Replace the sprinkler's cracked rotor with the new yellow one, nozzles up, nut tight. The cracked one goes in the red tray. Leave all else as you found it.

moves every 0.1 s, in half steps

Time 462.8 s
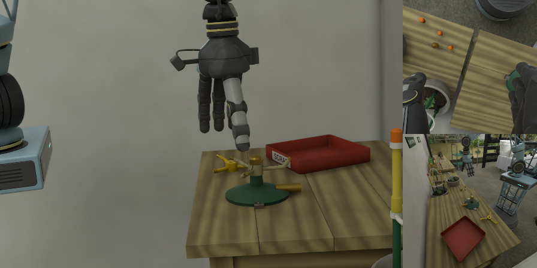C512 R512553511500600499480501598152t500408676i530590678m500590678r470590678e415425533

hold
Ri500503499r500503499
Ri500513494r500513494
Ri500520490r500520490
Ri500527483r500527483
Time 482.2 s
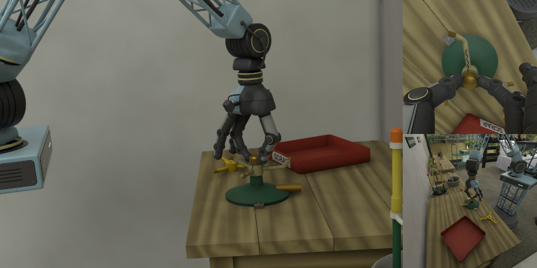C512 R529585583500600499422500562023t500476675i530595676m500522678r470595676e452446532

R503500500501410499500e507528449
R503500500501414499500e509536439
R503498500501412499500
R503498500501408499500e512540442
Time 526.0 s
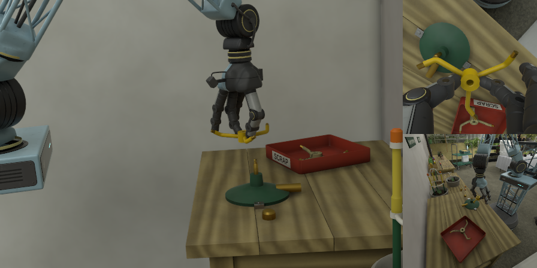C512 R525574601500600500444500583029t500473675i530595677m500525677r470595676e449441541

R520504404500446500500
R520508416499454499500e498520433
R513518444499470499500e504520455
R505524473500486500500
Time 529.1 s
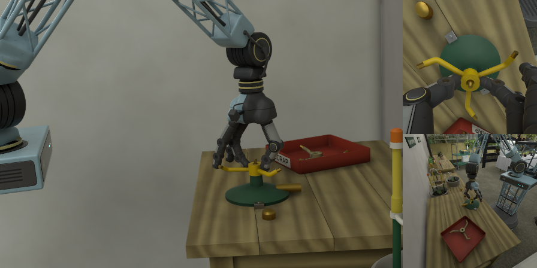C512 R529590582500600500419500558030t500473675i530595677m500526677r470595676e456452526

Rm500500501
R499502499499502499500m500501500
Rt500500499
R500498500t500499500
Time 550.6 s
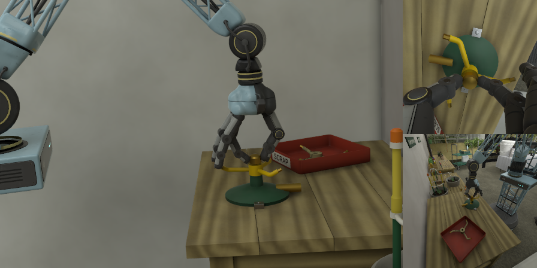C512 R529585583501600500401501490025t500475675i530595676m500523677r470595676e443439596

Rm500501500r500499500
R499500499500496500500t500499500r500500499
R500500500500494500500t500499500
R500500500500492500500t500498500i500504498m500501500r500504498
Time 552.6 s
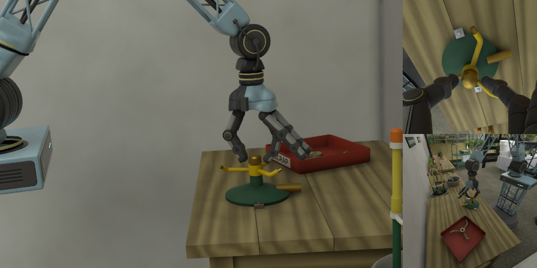C512 R529585583499600500595500469040t500468676i530622659m500531678r470624657e447437565

R500500500501404499500
R500500500501404499500
R500500500500404500500e507506455
R500498500500404500500
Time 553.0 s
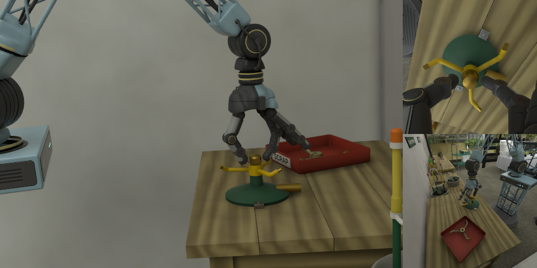C512 R529585583500600499592501540040t500468676i530622659m500531678r470624657e448438557

R501500499500404500500
R499500499500402500500
R500500500501400501500
R500500500503400500500
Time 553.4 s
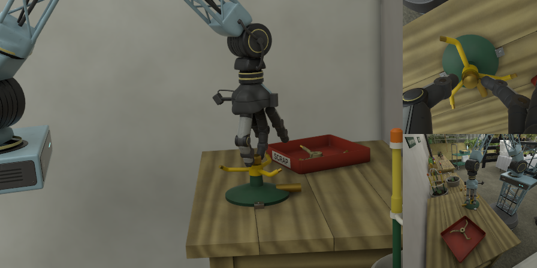C512 R529585583499600499541501591040t500468676i530622659m500531678r470624657e450440548

R500500500501400499500
R500500500500402500500
R500500500500404500500
R500500500501406499500
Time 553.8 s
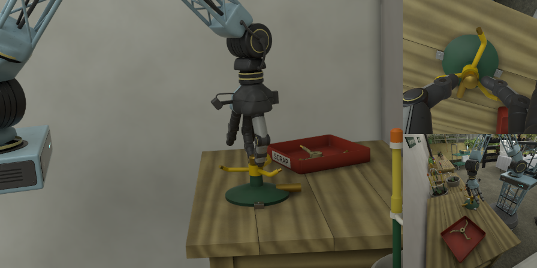C512 R529585583500600499470501595040t500468676i530622659m500531678r470624657e451443539

R500500500501406499500e506522448
R500500500500404500500
R501502499500404500500
R500500500501404499500
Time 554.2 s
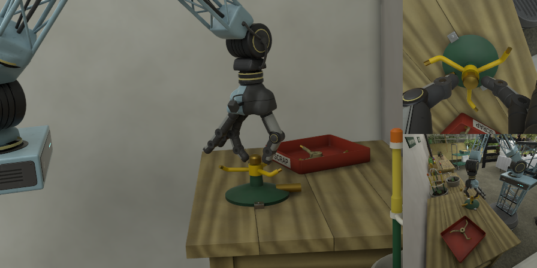C512 R529585582500600499419501559040t500468676i530622659m500531678r470624657e453448528

R499498501501404499500
R500500500500404500500
R500500500500404500500
R500500500501406499500e512538448
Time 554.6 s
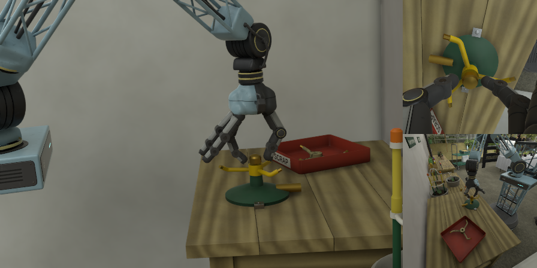C512 R529585583500600500402500482040t500468676i530622659m500531678r470624657e455454518

R500500500501408499500
R500500500500426500500
R500500500500462500500
hold
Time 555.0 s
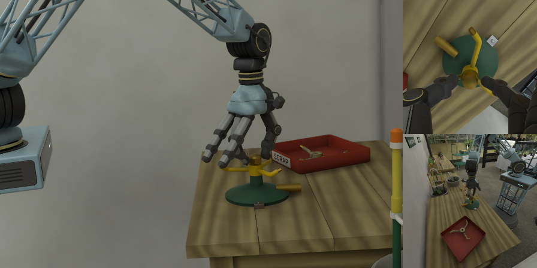C512 R529585582500600500418501442040t500468676i530622659m500531678r470624657e456461511

hold
hold
R500500500500502500500t500503500i500503497m500497500
R499500501500504500500t500506500m500494500
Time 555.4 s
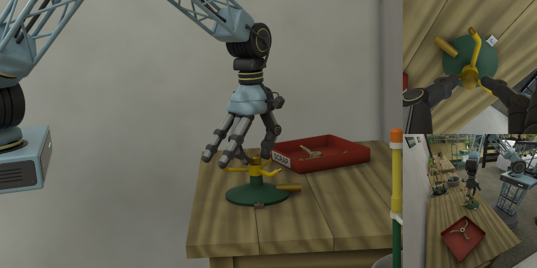C512 R529585582500600500417501444037t500469676i530622660m500529678r470624657e456461511

R499500501500504500500t500509500m500491500
R500500500500504500500t500504500i500503497m500496500
R500500500500508500500t500504500m500496500
R500500500500516500500t500503499i500503497m500495498r500499501
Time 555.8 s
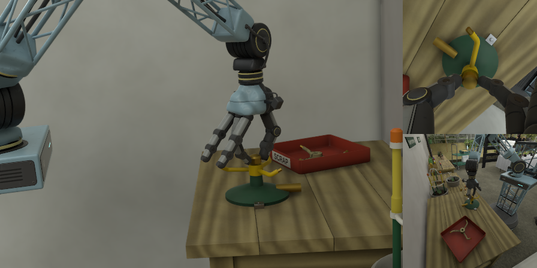C512 R529585582501600500415501448027t500474676i530621660m500524678r470624657e456460511

R500500500500544500500t500508497i500500499m500486495r500494505
R500500500500574500500t500514495i500496503m500478492r500493506e493474534
R500500500499590501500t500514495i500494505m500478492r500492506
R500500500499594501500t500514495i500495504m500478491r500492506
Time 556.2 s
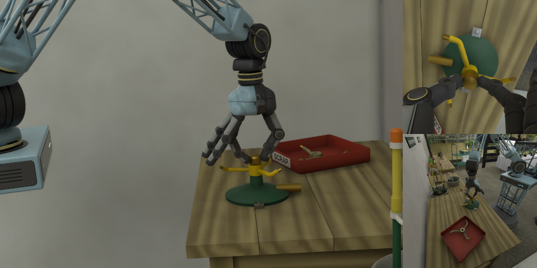C512 R529585582501600500400501491024t500476675i530614666m500523677r470618663e455455518

R501500501499596501500i500496503r500492506
R501500501500596500500r500492505
R501500501500596500500i500497502r500492505e492474544
R501498501500596500500r500492505
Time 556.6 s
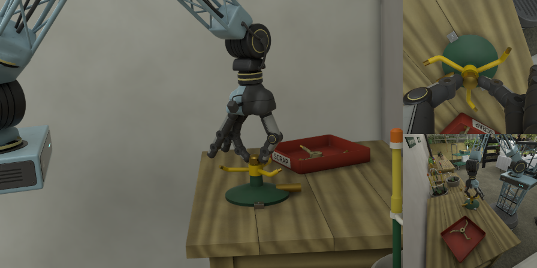C512 R529586582500600500425501566024t500476675i530609670m500523677r470607670e453448528

R503500500500596500500i500498501m500477491r500492505
R501500501499596501500r500492504
R503500500499596501500i500498501r500494503
R503500500500596500500i500496502r500495502
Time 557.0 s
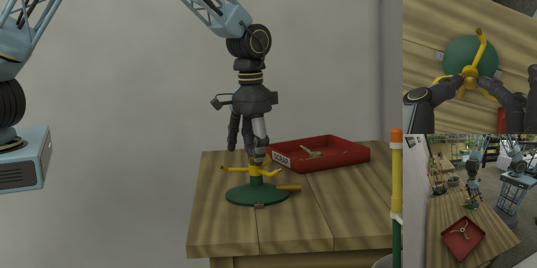C512 R529585583500600499487501599024t500476675i530607671m500523677r470598675e451443539

R503500500500596500500
R503500500500598500500i500496502r500497501e496490537
R503500500499600501500i500495502
R503500500500600500500
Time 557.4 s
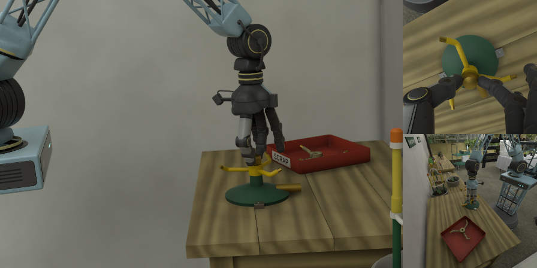C512 R529585583499600499557501582024t500476675i530600674m500523677r470595676e450440548

R504500499500600500500i500495502
R503500497500600500500i500495502
R503500497499600501500
R503500497499600501500
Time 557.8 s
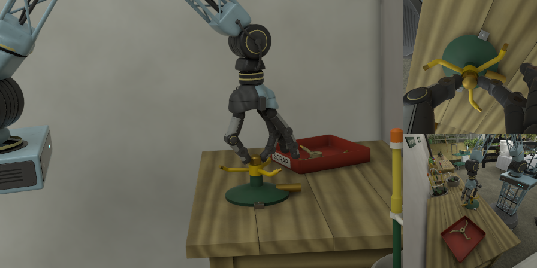C512 R529585583499600500595501531024t500475675i530595676m500522677r470595676e448438557

R502500496500598500500
R500500497500596500500
R500500497499596501500e496496534
R500502497499596501500
